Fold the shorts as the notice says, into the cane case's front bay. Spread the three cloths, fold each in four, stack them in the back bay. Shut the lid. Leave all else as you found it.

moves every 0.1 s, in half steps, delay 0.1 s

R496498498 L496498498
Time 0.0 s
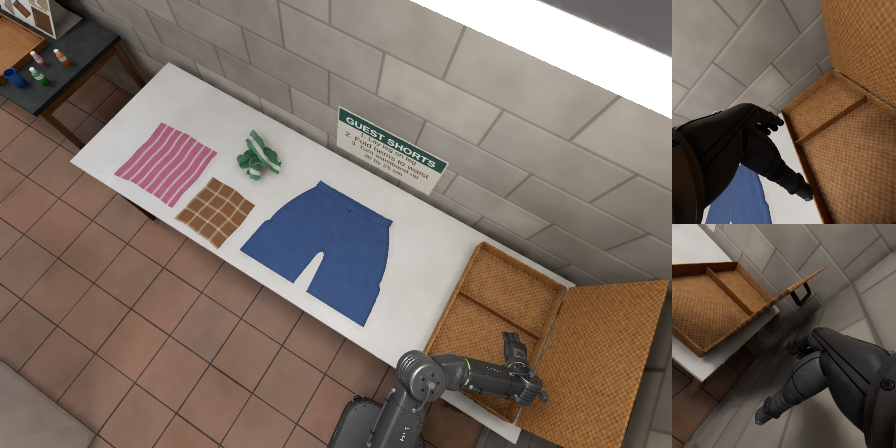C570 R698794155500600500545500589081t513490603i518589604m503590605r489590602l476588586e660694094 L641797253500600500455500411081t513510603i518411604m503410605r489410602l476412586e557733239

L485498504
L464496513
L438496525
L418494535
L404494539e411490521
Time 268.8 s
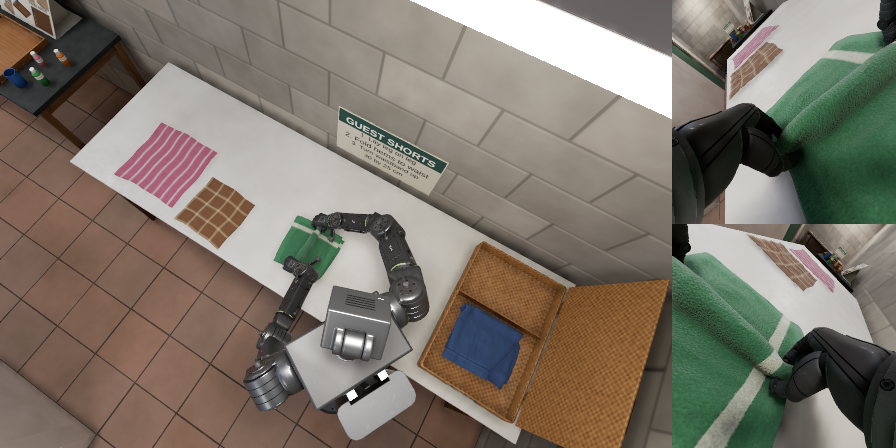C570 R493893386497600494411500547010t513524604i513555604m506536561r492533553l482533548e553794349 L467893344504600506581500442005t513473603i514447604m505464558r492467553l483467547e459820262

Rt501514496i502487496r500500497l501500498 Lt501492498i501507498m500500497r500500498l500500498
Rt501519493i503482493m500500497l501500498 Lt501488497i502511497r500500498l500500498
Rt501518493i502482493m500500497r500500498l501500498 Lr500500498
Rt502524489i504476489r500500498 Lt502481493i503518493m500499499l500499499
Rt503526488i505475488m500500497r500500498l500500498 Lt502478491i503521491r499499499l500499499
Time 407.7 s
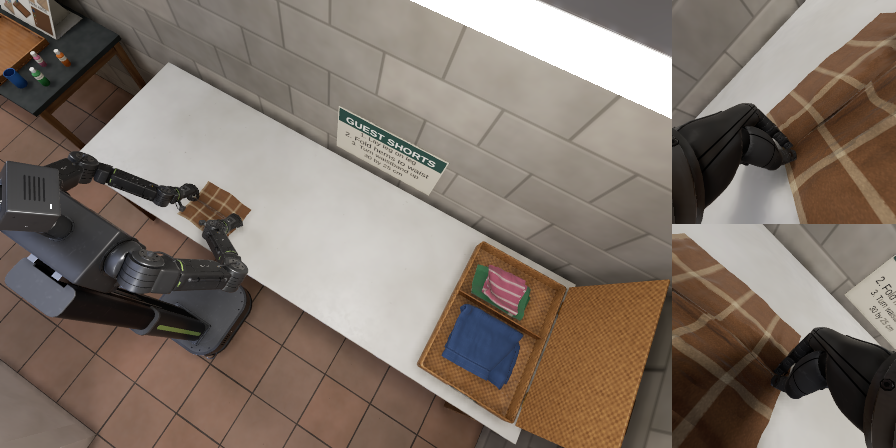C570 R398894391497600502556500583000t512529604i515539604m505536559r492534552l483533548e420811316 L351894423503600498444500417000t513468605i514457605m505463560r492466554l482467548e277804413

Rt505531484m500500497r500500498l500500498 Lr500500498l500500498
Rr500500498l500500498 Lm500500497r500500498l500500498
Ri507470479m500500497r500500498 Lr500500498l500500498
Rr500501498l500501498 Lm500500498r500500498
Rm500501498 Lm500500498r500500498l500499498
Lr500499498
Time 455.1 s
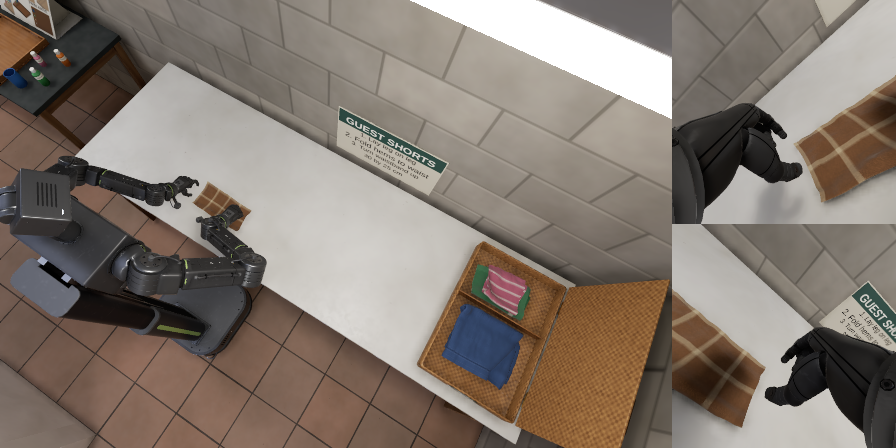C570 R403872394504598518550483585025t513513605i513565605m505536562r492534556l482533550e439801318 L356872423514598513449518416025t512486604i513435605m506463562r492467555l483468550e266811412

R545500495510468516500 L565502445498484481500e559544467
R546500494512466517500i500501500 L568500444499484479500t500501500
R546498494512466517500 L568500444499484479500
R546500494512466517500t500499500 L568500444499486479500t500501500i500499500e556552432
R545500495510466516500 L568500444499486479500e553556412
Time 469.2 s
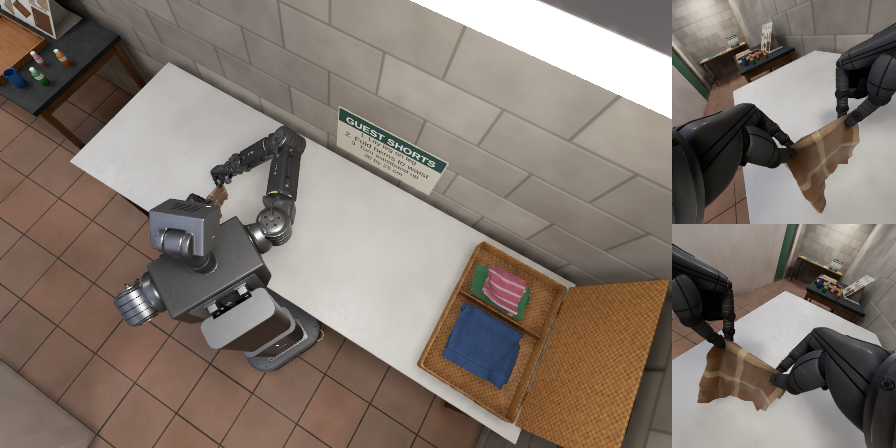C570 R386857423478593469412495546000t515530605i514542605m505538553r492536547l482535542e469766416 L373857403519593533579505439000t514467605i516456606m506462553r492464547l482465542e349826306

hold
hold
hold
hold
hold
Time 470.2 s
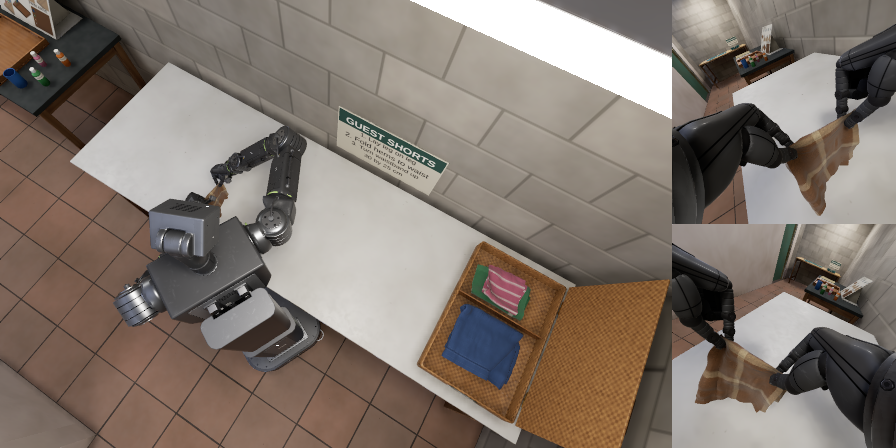C570 R386856424477593470412493547000t515530605i514542605m505538553r492536547l482535542e470767416 L373856404518592533579507439000t514467605i516456606m506462553r492464547l482465542e349826308

R500472554508510511500 L493472559509510509500
R502470555510512512500 L492470561509510509500
R500470554510512512500 L493468559511510510500
R500470554508512511500 L493468559511510510500e496474545
R500470554508510511500 L493468559511512510500
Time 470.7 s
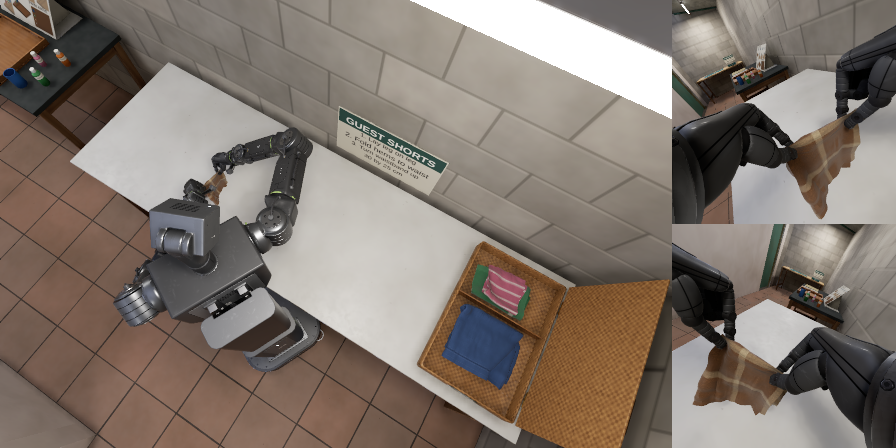C570 R386850436468592477417484553000t515530605i514542605m505538553r492536547l482535542e475768415 L372850418515591538573516434000t514467605i516456606m506462553r492464547l482465542e349822317

R501470556508510511500 L492470561511512510500
R500470554509510513500 L492470561511512510500
R500470554507512513500 L493470559511510510500
R500470554507512513500 L493470559511510510500
R500470554508512511500 L493470559511510510500
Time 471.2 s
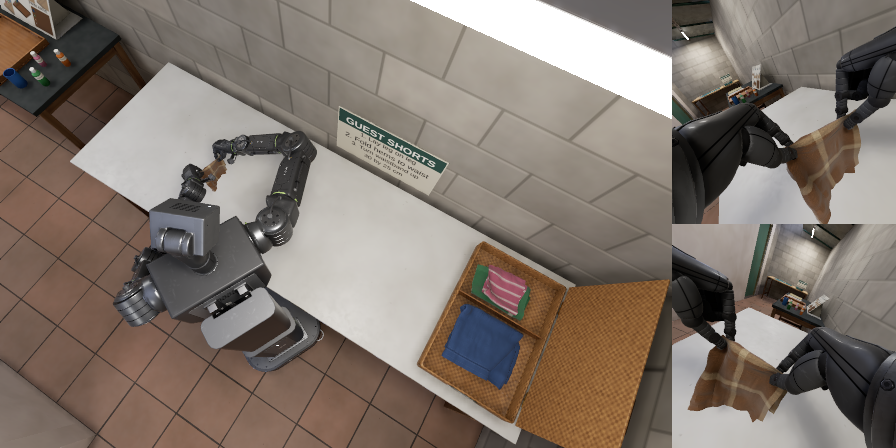C570 R386844449459590485423474558000t515530605i514542605m505538553r492536547l482535542e479772414 L370844432511589543566526429000t514467605i516456606m506462553r492464547l482465542e349816326

R500472554510510512500 L490470560511510510500
R501470552510510512500 L491470558510510507500e507462544
R501474543506510510500 L492474547508508506500e503462539
R500480531505508507500 L496480534506508505500e498466530
R498488517 L496488516504504504500e499480520
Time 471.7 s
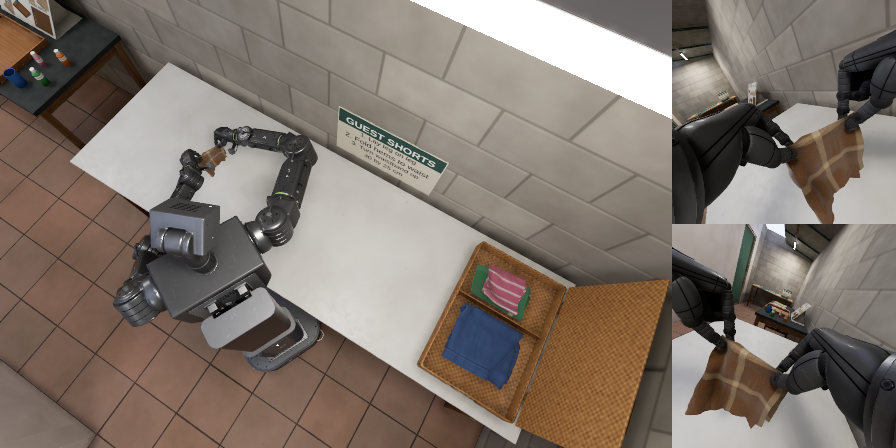C570 R386838461451587494430464562000t515530605i514542605m505538553r492536547l482535542e480776413 L369838445509587549558535427000t514467605i516456606m506462553r492464547l482465542e351809335

L497492505
hold
hold
hold
hold
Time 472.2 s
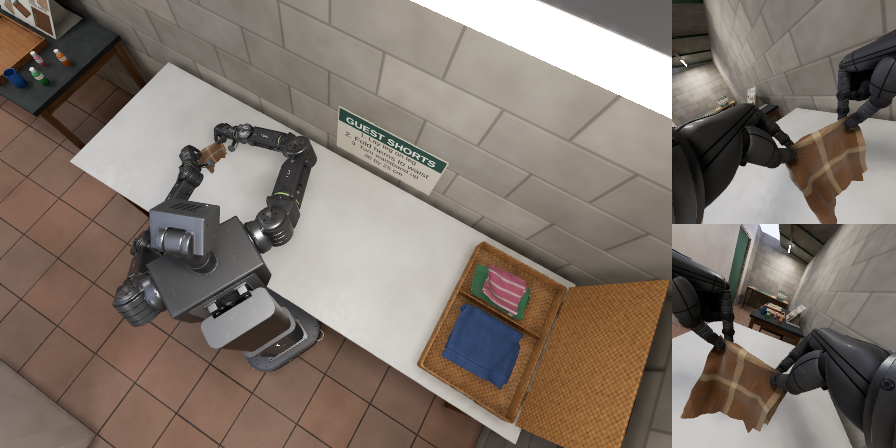C570 R386837464449586496432462563000t515530605i514542605m505538553r492536547l482535542e479777413 L368837448508586550556538426000t514467605i516456606m506462553r492464547l482465542e351807337

hold
hold
hold
B499498495
B497496487
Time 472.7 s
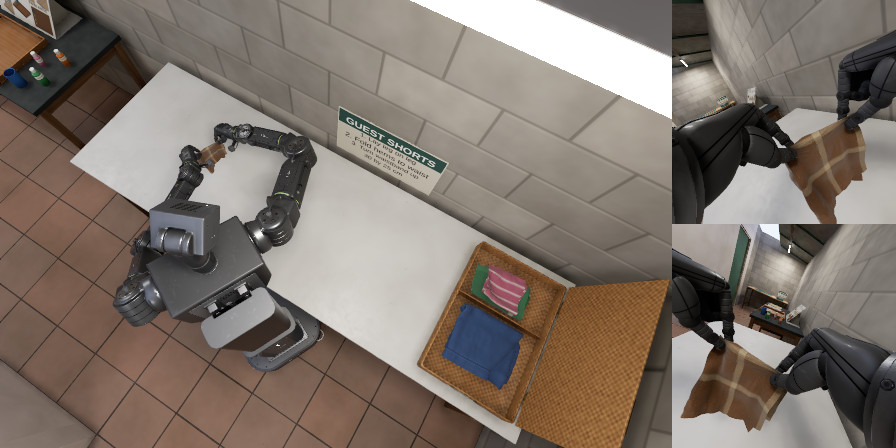C570 R386837464449586496432462563000t515530605i514542605m505538553r492536547l482535542e479777413 L368837448508586550556538426000t514467605i516456606m506462553r492464547l482465542e351807337

B494492477
B491489468
B488485459
B485483450
B483481443
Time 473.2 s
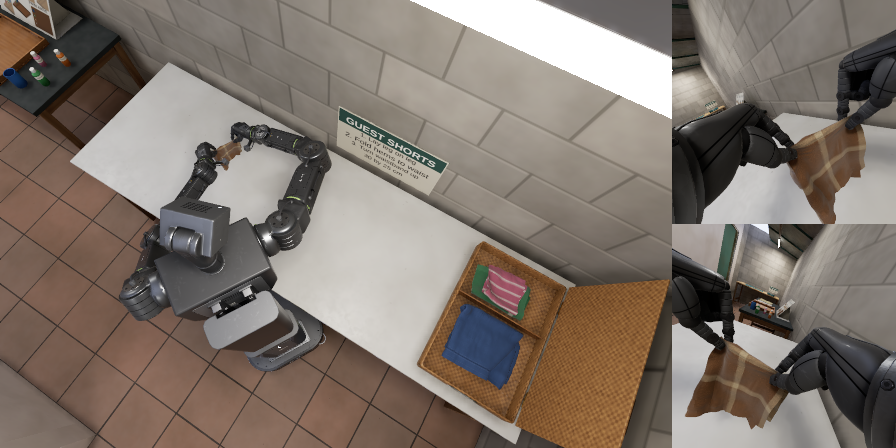C570 R407837467449586501438463569000t515530605i514542605m505538553r492536547l482535542e496777407 L388837452513586549549537422000t514467605i516456606m506462553r492464547l482465542e360807343

B482479436
B480476430
B478475425
B477474421
B476473418
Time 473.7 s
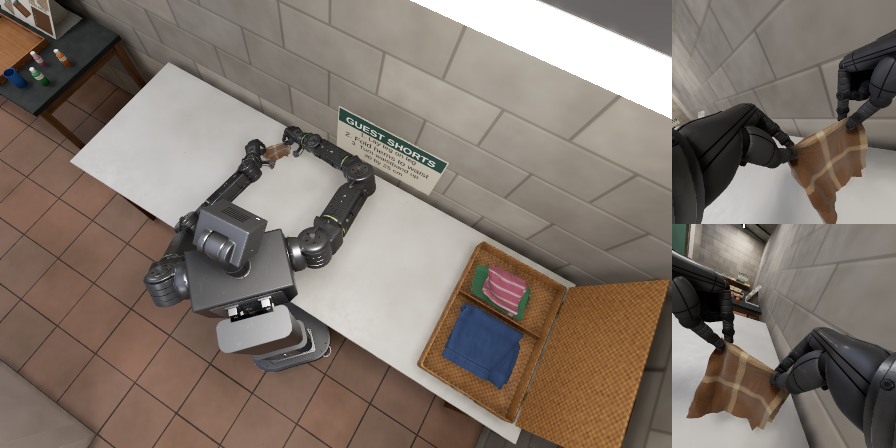C570 R463837464451586513456463582000t515530605i514542605m505538553r492536547l482535542e535777385 L441837455524586545529537412000t514467605i516456606m506462553r492464547l482465542e389807355

B476472417
B475472416
B475473416
B476473418
B477474422
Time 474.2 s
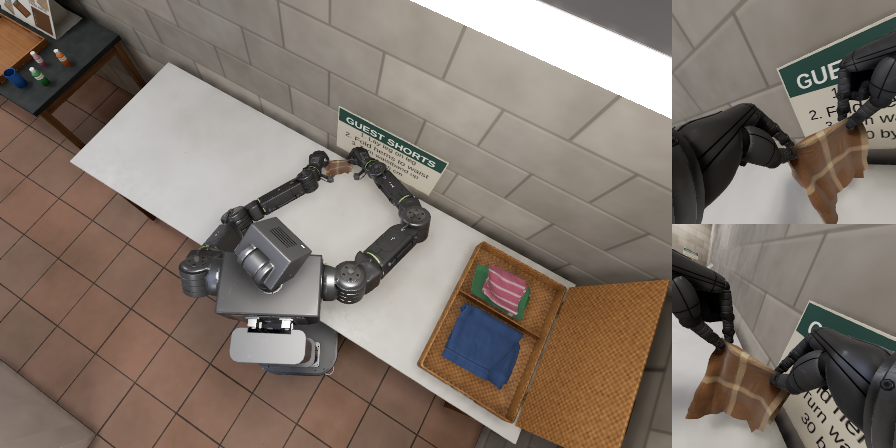C570 R531837441456586527483462591000t515530605i514542605m505538553r492536547l482535542e575777344 L507837439536586535501537407000t514467605i516456606m506462553r492464547l482465542e427807360

B478475426
B480477430
B482478436
B484481443
B486483451
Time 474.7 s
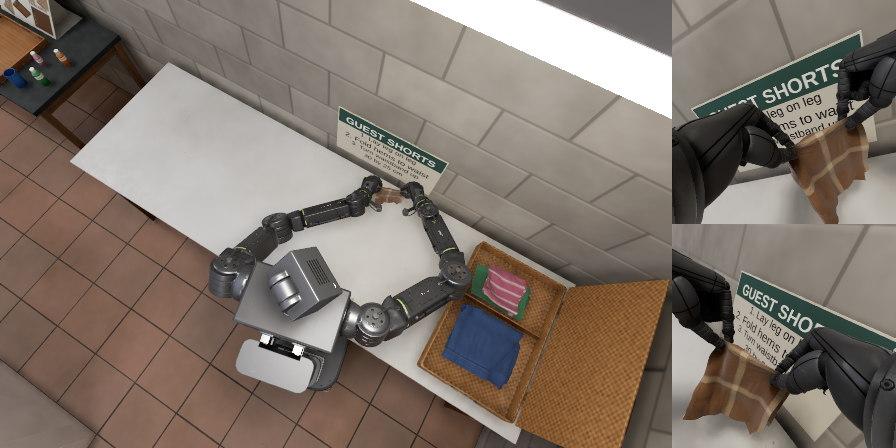C570 R582837405465586538507462592000t515530605i514542605m505538553r492536547l482535542e599777300 L559837409545586525477538410000t514467605i516456606m506462553r492464547l482465542e460807355

B488486459
B491489468
B494492477
B497495486
B499497494
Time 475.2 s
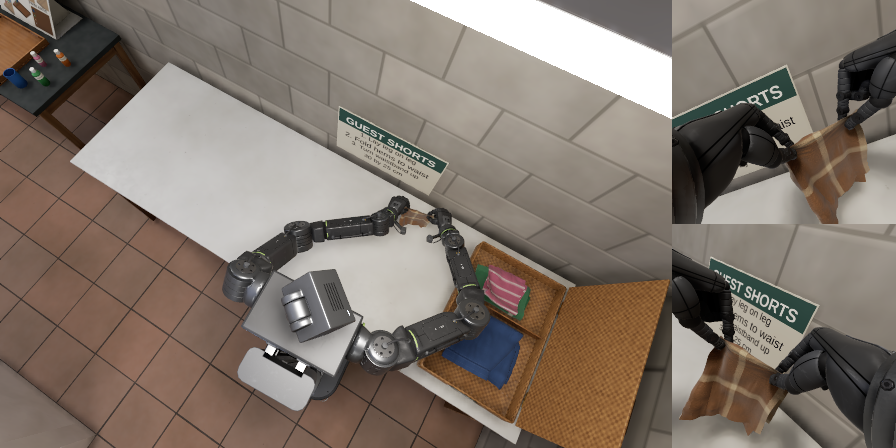C570 R604837381471586542520462590000t515530605i514542605m505538553r492536547l482535542e607777275 L582836388548586518465538414000t514467605i516456606m506462553r492464547l482465542e477807348

B502493496
B506485493
B509474488
B512465483
B514457479
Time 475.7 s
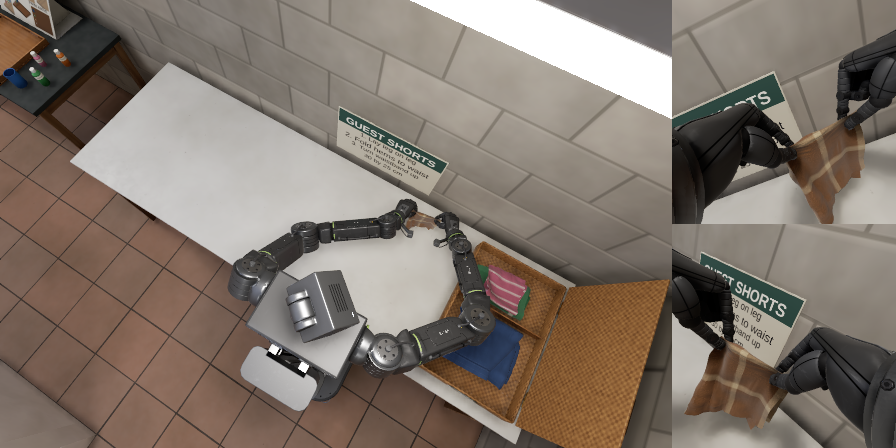C570 R613836377473586543523462590000t515530605i514542605m505538553r492536547l482535542e613777270 L590836385549586516462538415000t514467605i516456606m506462553r492464547l482465542e486806347

B516451475
B517446473
B518443471
B519441470
B519440470
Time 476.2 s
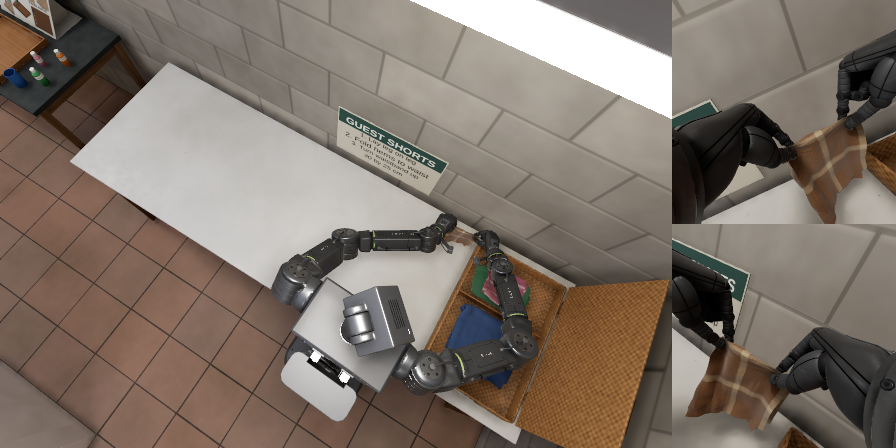C570 R651837359476586545531462587000t515530605i514542605m505538553r492536547l482535542e641777252 L630837369549586512455537419000t514467605i516456606m506462553r492464547l482465542e521807341

B518442471
B517445473
B516450475
B515456478
B512464482
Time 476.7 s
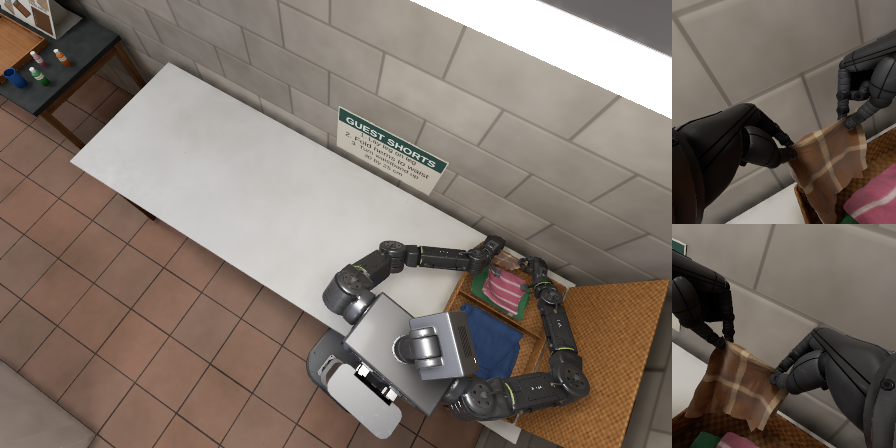C570 R691837334481586548540462584000t515530605i514542605m505538553r492536547l482535542e670777230 L671837346550586507446538424000t514467605i516456606m506462553r492464547l482465542e559807330

B509473486
R493496501 B506482491
B503492495
hold
hold
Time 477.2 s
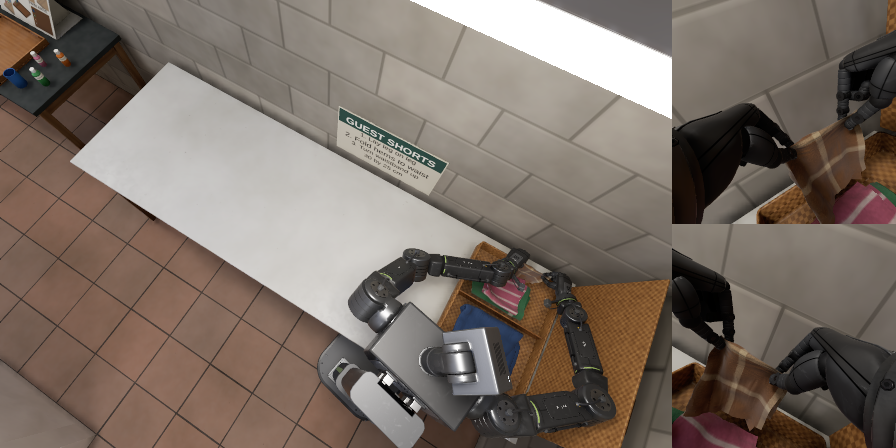C570 R708837322483586549544462582000t515530605i514542605m505538553r492536547l482535542e681776219 L688837335551586505443538427000t514467605i516456606m506462553r492464547l482465542e575807324

hold
hold
hold
hold
hold
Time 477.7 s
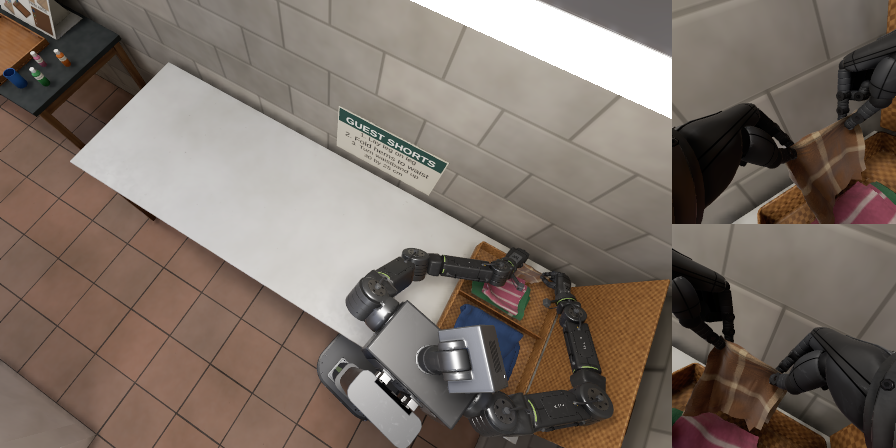C570 R707837322483586548544462582000t515530605i514542605m505538553r492536547l482535542e681777219 L688837335551586505443538427000t514467605i516456606m506462553r492464547l482465542e576806324

R493496501
hold
L496498500
hold
hold
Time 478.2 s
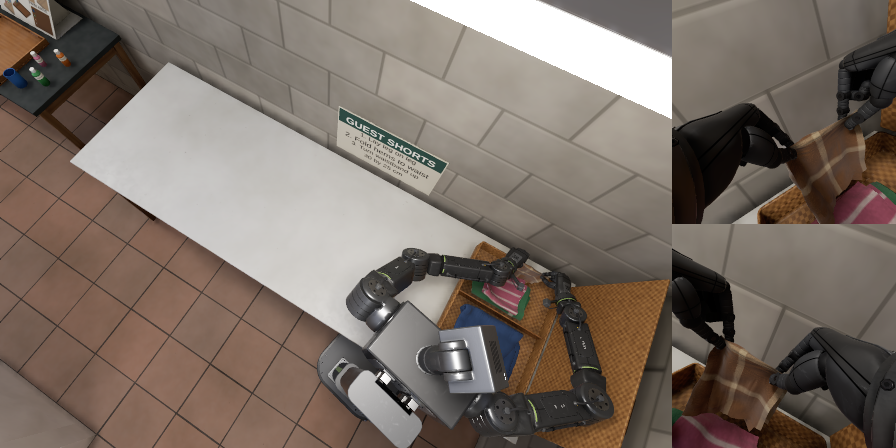C570 R707837322483586548544462582000t515530605i514542605m505538553r492536547l482535542e681777219 L687837335551586505443538427000t514467605i516456606m506462553r492464547l482465542e576807324

hold
hold
R496500500 L496500500
R496510500e499516506 L496512500e503512499
R497528501e500534504 L496528500e503528499
R497544501e500548504 L496544500e503544499
